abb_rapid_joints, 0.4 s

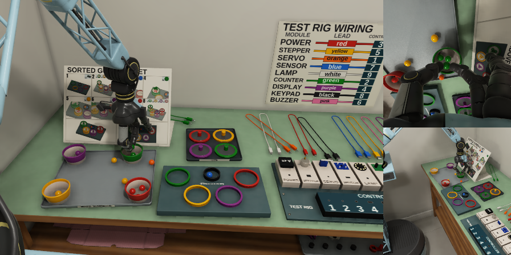R joints -19 53 -22 97 30 36 -13, 759 38 74, 1 1 -100, 99 -13 0, 12, tips 0 -20 175, 30 94 176, 0 16 177, -30 107 171. Torso joints 589. Camera -47 -240 679, 84 7 -54, 9 -100 1
MoveAbsJ [-18.5,52.6,-21.7,96.7,30.4,36.2,-12.6], vmax, fine, tool0;
g_MoveTo 12.3;
Set_thumb [0.0,-19.9,175.2];
Set_index [30.3,94.5,175.9];
Set_middle [0.0,15.7,177.3];
Set_ring [-30.3,107.5,170.6];
Set_torso [588.9];

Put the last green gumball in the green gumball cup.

MoveAbsJ [-19.0,53.5,-22.0,96.0,30.2,36.5,-11.9], vmax, fine, tool0;
g_MoveTo 12.1;
Set_thumb [0.0,-20.9,175.2];
Set_index [30.3,94.0,175.9];
Set_middle [0.0,15.8,177.3];
Set_ring [-30.3,108.1,170.5];
